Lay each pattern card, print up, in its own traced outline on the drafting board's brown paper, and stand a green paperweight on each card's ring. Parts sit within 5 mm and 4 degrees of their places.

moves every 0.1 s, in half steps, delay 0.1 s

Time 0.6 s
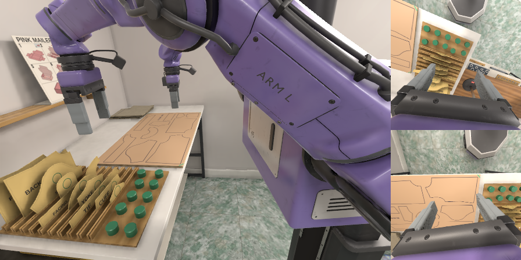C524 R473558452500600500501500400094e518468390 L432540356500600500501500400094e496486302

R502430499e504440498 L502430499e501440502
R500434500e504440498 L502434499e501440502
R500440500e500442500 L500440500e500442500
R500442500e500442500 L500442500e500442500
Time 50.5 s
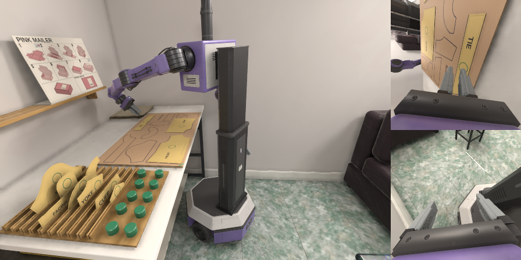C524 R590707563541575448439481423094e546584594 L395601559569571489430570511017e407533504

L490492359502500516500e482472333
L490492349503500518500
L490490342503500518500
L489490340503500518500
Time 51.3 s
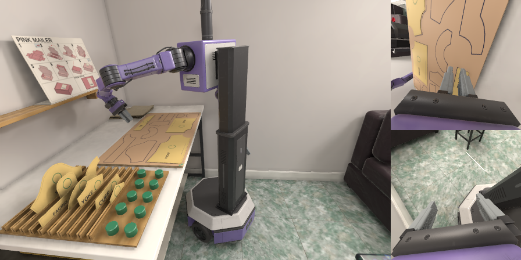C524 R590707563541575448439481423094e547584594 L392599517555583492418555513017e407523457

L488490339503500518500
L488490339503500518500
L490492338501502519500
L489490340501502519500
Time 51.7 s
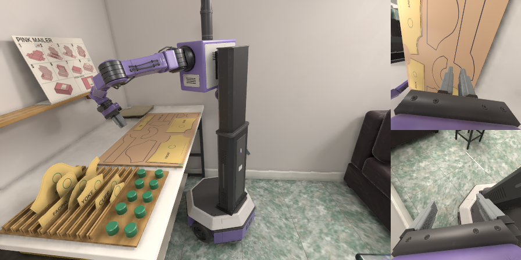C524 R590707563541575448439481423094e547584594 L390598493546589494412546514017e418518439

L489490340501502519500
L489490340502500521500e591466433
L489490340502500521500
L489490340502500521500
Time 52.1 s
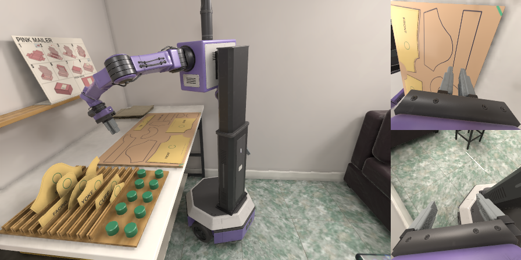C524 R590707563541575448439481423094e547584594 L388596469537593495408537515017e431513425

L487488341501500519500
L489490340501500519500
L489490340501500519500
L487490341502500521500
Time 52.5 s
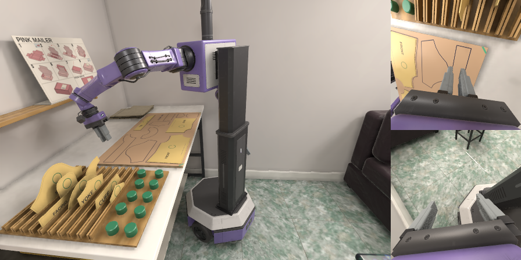C524 R590707563541575448439481423094e547584594 L386595444527596496405527515017e444509418

L489490340504500520500
L489488340502500521500
L489490340502500521500
L488492343502500521500
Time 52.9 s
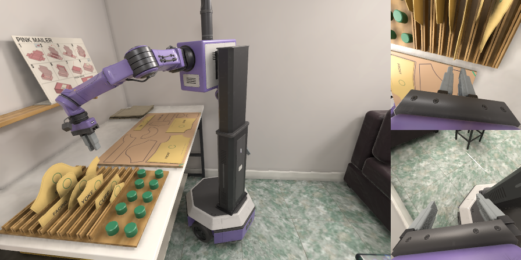C524 R590707563541575448439481423094e547584594 L384593420517599498403517516017e453509414

L490500347501500519500
L489510356501500519500
L491526372500500517500
L491542392502500514500
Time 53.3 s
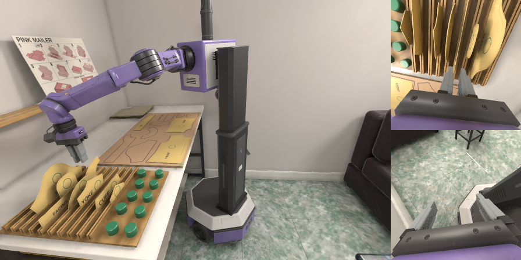C524 R590707563541575448439481423094e547584594 L383593397507600500401507516017e457512413

L493550425
L495548457
L497534482
hold
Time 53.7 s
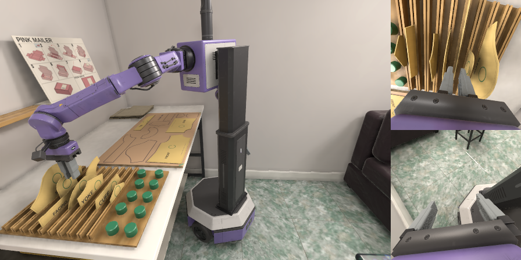C524 R590707563541575448439481423094e547584594 L382599383501600501401501516017e454517414

hold
hold
hold
L498524501
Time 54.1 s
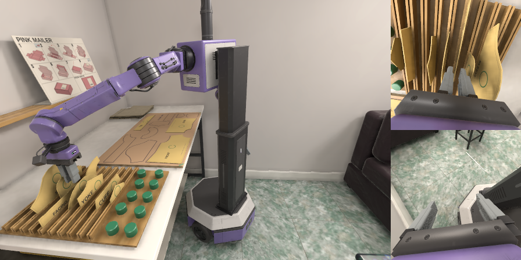C524 R590707563541575448439481423094e547584594 L382602382500600500401500516017e453517414

L498546501
L498562501
L498560501499500503500
L500542500
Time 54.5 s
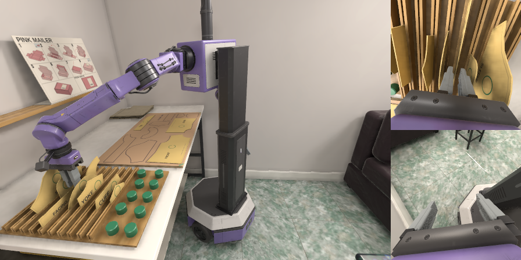C524 R590707563541575448439481423094e547584594 L381608382501600500401500516017e451519415

hold
hold
L502502499500500500483
hold
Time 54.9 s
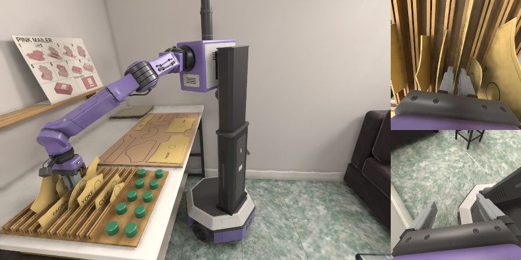C524 R590707563541575448439481423094e547584594 L381612382499600500401499516017e450521416

hold
hold
L500498500
L500482500
L499464503e514492492
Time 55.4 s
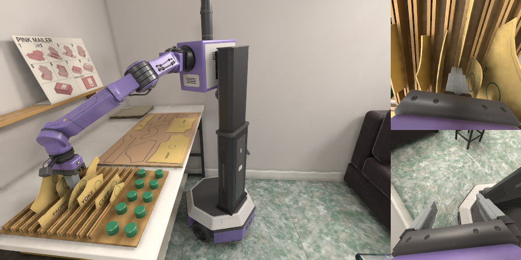C524 R590707563541575448439481423094e547584594 L381612382500600500401500516001e449521416

L502442514498500496500e521480489
L505430535499500492500e523472488
L511438569497500482500e519464492
L515454602496500474500
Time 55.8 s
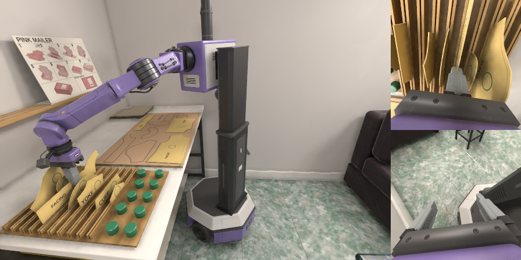C524 R590707563541575448439481423094e547584594 L382604385502600500401502516001e452518415

L519476631495500467500
L521492647496500463500
L523502657495500461500
L524506661494500459500
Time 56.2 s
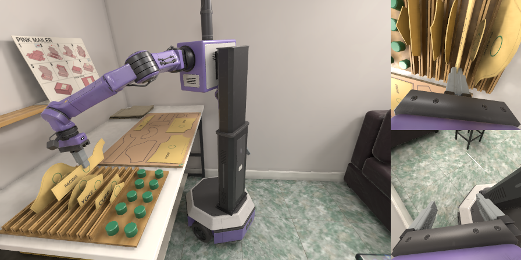C524 R590707563541575448439481423094e547584594 L384600403517598497403517515001e452513415

L525506663493500457500
L525506663493500457500
L522506661493500457500
L522506661494500459500
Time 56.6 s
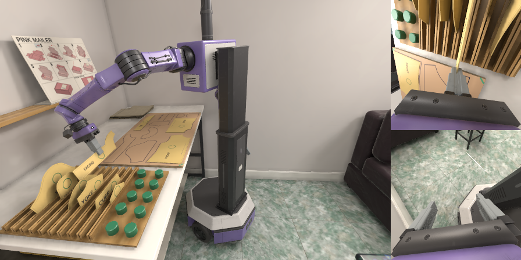C524 R590707563541575448439481423094e547584594 L388601427537593494409538514001e443511418

L522506660496500458500
L522508655495500461500
L521512647495500461500
L518520635495500465500
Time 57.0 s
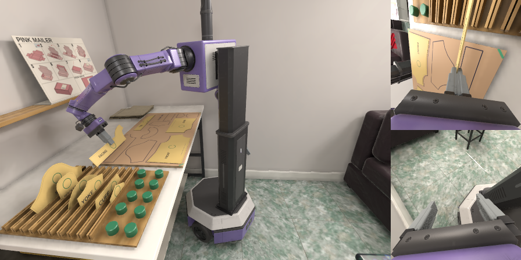C524 R590707563541575448439481423094e547584594 L391602451556583491418556513001e430515426

L515532617496500469500
L512544594497500476500
L509550563
L506548536
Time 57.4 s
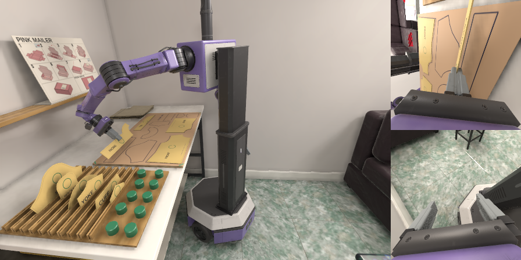C524 R590707563541575448439481423094e547584594 L393606469568572489429569511001e418520439

L504534516
hold
L501508502
L500502500500500500500
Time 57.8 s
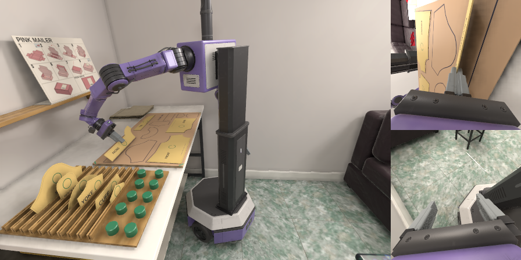C524 R590707563541575448439481423094e547584594 L394612472570571489430571511001e414523444

hold
hold
L500504500
L500508500500500500530
hold
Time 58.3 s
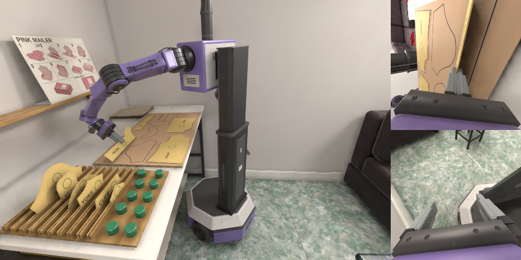C524 R590707563541575448439481423094e547584594 L394612472570571489430571511001e414523444

hold
hold
hold
L496500502
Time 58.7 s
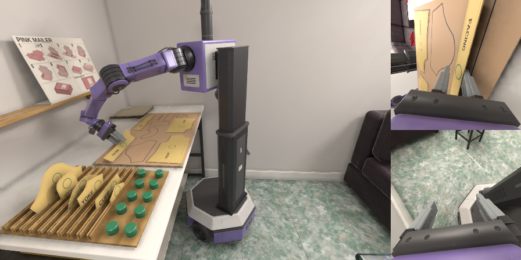C524 R590707563541575448439481423094e547584594 L394613472570571489430571511031e414524445

L490500502
L484500504
L482498503
L478498505
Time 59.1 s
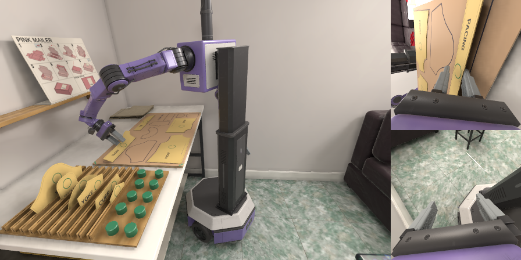C524 R590707563541575448439481423094e547584594 L392613472570571489430571511031e413524446

L474494504
L474484504
L474468504
L481450501
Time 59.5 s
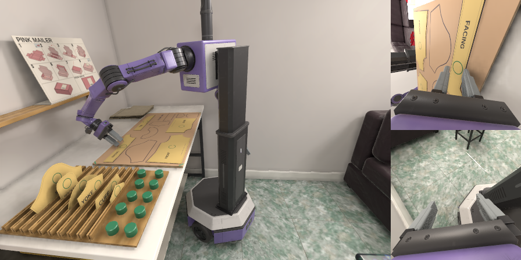C524 R590707563541575448439481423094e547584594 L388612473570571489430571511031e412525448

L486440502
L494444500
L496458502
L500474500
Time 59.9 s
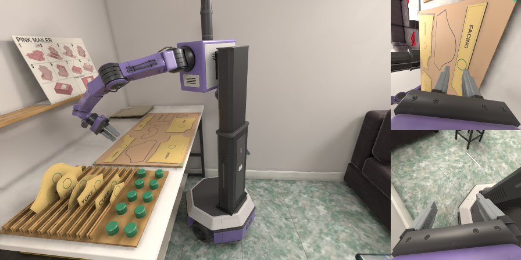C524 R590707563541575448439481423094e547584594 L386604473569571489430570511031e412522447

hold
hold
L500498500
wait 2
L497496482502500504486
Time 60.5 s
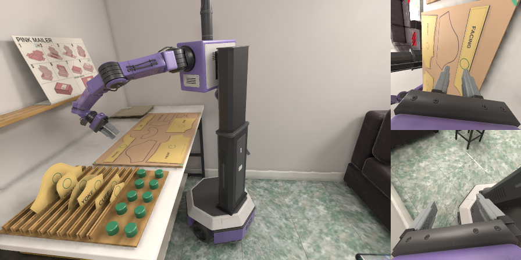C524 R590707563541575448439481423094e547584594 L386601473570571489430571511031e413521446

L494494459502500510500
L491488424503500518500
L488484397504500526500
L486480374506500530500
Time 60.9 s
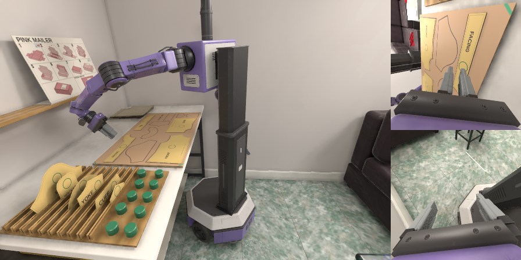C524 R590707563541575448439481423094e547584594 L385601468567573489427568512017e415520442

L483478362505500535500
L483478358505500535500
L480478355504500537500e579478429
L480478355504500537500e578480438
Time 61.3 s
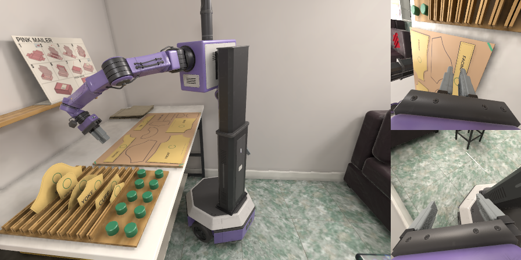C524 R590707563541575448439481423094e547584594 L383598449554584492417554513017e426516430

L479476353504500537500e576480448
L481474352504500537500
L481474352504500537500
L480474355504500537500
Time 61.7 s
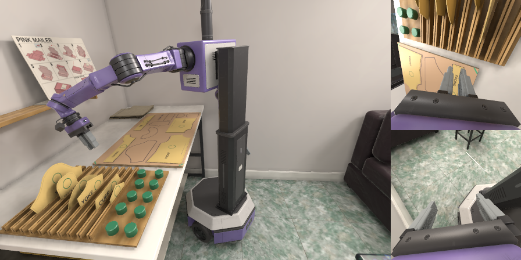C524 R590707563541575448439481423094e547584594 L380594427537593495408537514017e437513421

L481476357505500535500
L480478359505500535500
L481482363505500535500
L483490373505500533500
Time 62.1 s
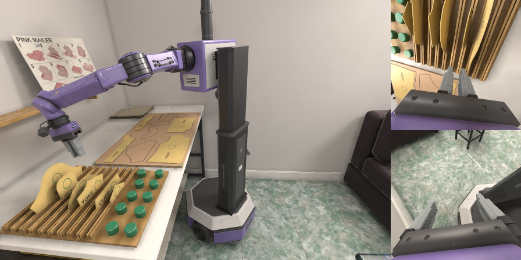C524 R590707563541575448439481423094e547584594 L377590405519598498403519515017e446513417

L486498385503500529500
L490510416500500522500
L491518445500500515500
L496518474
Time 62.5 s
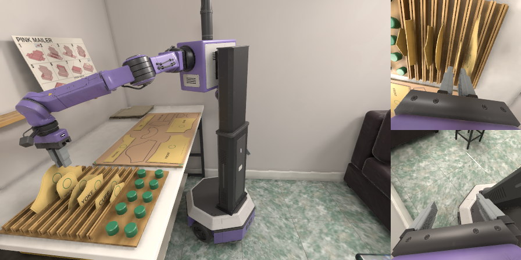C524 R590707563541575448439481423094e547584594 L374589387504600500401504515017e449516416

hold
hold
hold
hold
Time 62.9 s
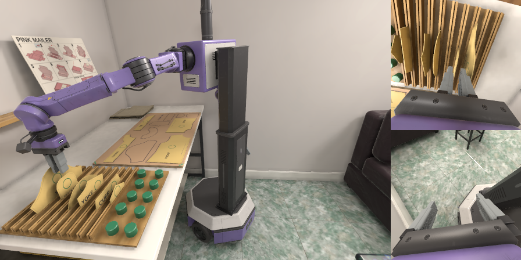C524 R590707563541575448439481423094e547584594 L374592384500600500401500515017e448517416

L498524501
L498546501501500502500
L498562501
L500560500
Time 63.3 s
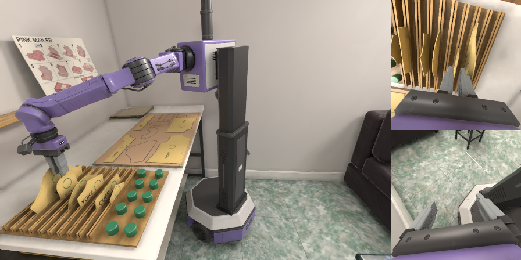C524 R590707563541575448439481423094e547584594 L374594384500600500401500515017e448517416

L500544500
hold
hold
L500502500500500500483
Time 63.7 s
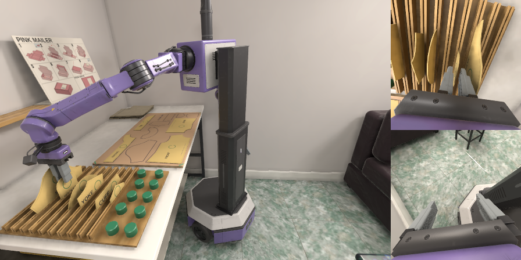C524 R590707563541575448439481423094e547584594 L374602384500600500401499515017e446519417

hold
L500500500
hold
L500496500
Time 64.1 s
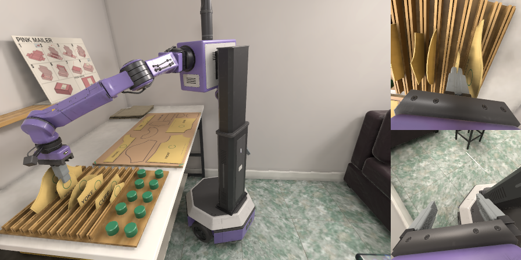C524 R590707563541575448439481423094e547584594 L374602384500600500401500516001e445519417

L500482500
L502462504
L506440515500500500500
L515428533499500498500
L530436563498500494500
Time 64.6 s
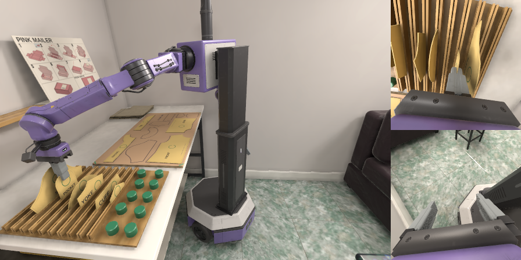C524 R590707563541575448439481423094e547584594 L374598384500600500401500516001e447518417

L544452597498500490500e563470481
L554474623498500486500e561472486
L563488639498500484500
L566500646499500481500
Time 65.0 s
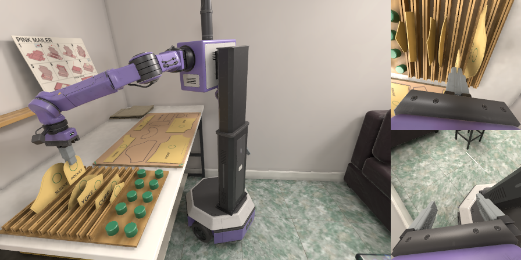C524 R590707563541575448439481423094e547584594 L379590396503600499401503516001e456513413

L569504649499500481500
L572506650499500481500
L572506650500500483500
L574506649500500483500
